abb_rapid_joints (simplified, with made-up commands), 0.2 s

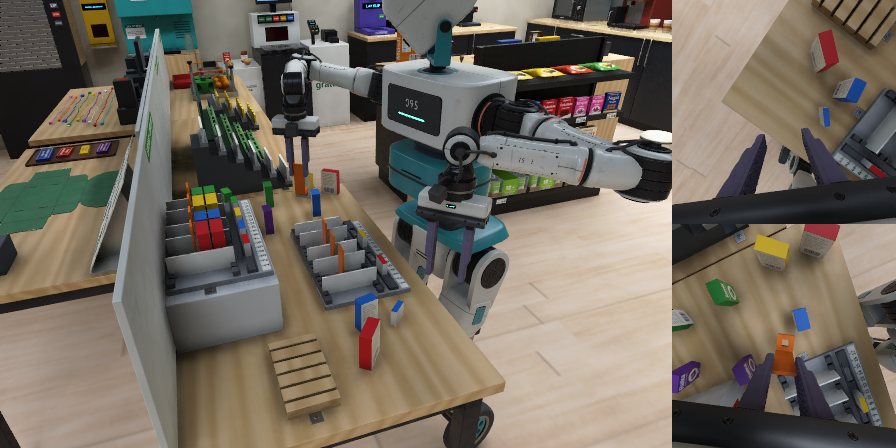R joints 106 69 -98 130 -81 92 16, 339 -274 172, 0 0 -100, -69 72 0, 31. L joints 96 83 -88 133 91 -94 79, 330 342 163, 6 4 -100, 50 -86 0, 54. Torso joints 402. Base. Camera 912 887 706, -45 -75 -49, -85 53 -3
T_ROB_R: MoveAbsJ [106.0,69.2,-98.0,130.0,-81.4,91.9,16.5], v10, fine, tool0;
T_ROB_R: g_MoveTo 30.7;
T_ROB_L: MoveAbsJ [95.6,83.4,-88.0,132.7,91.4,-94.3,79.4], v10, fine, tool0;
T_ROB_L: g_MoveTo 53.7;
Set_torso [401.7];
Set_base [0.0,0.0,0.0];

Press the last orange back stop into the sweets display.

T_ROB_R: MoveAbsJ [108.5,64.5,-96.1,130.5,-77.3,93.0,2.9], v200, fine, tool0;
T_ROB_R: g_MoveTo 20.7;
T_ROB_L: MoveAbsJ [95.8,83.4,-87.8,132.6,91.7,-94.6,79.3], v10, fine, tool0;
Set_torso [400.0];
Set_base [-0.2,0.0,0.0];
